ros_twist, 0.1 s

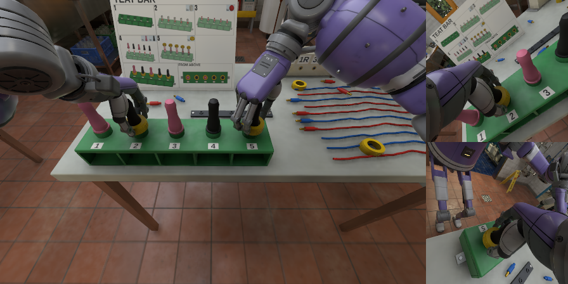R 479 -93 906, -1 0 -100, -63 78 0, 44, tips 16 17 125, 24 76 126, 6 77 125, -10 43 56. L 479 177 905, 0 0 -100, -100 9 0, 44, tips 16 -16 124, 24 -74 125, 6 -76 125, -10 -43 56. Base. Head 0 50. Camera 198 0 1168, 64 0 -77, 0 -100 0

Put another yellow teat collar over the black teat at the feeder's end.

right_twist: {linear: {x: -0.003, y: 0.000, z: 0.000}, angular: {x: -0.01, y: 0.00, z: 1.81}}
right_gripper: {position: 0.029}
right_thumb: {thumb_x: 0.000, thumb_y: 0.000, thumb_z: 0.000}
right_index: {index_x: 0.000, index_y: 0.000, index_z: 0.000}
right_middle: {middle_x: 0.000, middle_y: 0.000, middle_z: 0.000}
right_ring: {ring_x: 0.000, ring_y: 0.000, ring_z: 0.000}
left_twist: {linear: {x: -0.003, y: -0.003, z: 0.000}, angular: {x: 0.00, y: -0.01, z: 1.91}}
left_gripper: {position: 0.029}
left_thumb: {thumb_x: 0.000, thumb_y: 0.000, thumb_z: 0.000}
left_index: {index_x: 0.000, index_y: 0.000, index_z: 0.000}
left_middle: {middle_x: 0.000, middle_y: 0.000, middle_z: 0.000}
left_ring: {ring_x: 0.000, ring_y: 0.000, ring_z: 0.000}
cmd_vel: {linear: {x: 0.000, y: 0.000}, angular: {z: 0.00}}
head: {pan: 0.00, tilt: 0.00}
